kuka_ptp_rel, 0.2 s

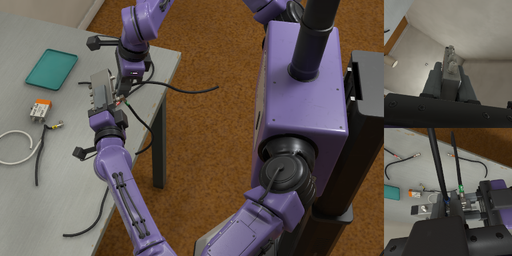R joints 128 22 75 102 -40 -93 -96, 461 -3 1128, 24 4 -97, -33 94 -4, 11. L joints 65 56 106 116 -16 -16 -148, 506 5 1109, 31 -95 0, 37 12 92, 24. Torso joints 765. Camera 231 833 2049, 4 -63 -78, -99 -11 4

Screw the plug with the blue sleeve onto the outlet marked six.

R: PTP_REL {A1 -2.65, A2 4.53, A3 1.66, A4 1.71, A5 -0.82, A6 5.54, A7 0.99}
R: GRIP(0.2)
L: PTP_REL {A1 -0.36, A2 0.31, A3 0.39, A4 0.16, A5 0.22, A6 -0.24, A7 -0.13}
L: GRIP(0.4)
